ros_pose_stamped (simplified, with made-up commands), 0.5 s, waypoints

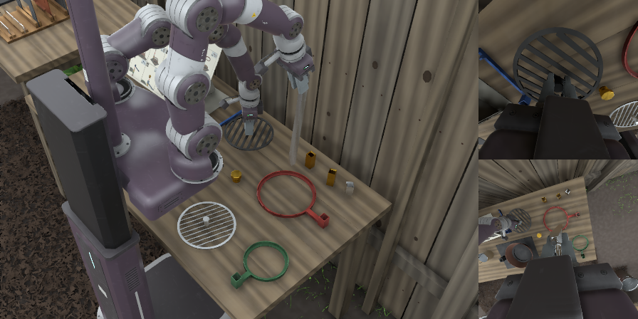R 392 -217 501, 29 -2 -96, -9 -100 -1, 16. L 484 72 84, 0 0 -100, -62 -78 0, 19. Base. Camera -490 -964 1427, 46 51 -73, 74 -67 0
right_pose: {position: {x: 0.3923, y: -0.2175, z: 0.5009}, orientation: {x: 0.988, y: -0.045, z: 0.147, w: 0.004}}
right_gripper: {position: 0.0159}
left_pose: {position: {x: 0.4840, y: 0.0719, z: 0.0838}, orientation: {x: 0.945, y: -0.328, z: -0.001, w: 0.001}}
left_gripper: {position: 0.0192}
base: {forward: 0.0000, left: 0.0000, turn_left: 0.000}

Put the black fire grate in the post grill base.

right_pose: {position: {x: 0.3921, y: -0.2172, z: 0.5030}, orientation: {x: 0.988, y: -0.045, z: 0.148, w: 0.004}}
right_gripper: {position: 0.0060}
left_pose: {position: {x: 0.3549, y: 0.1269, z: 0.1420}, orientation: {x: 1.000, y: -0.026, z: -0.004, w: -0.001}}
left_gripper: {position: 0.0000}
base: {forward: -0.0002, left: 0.0002, turn_left: 0.000}
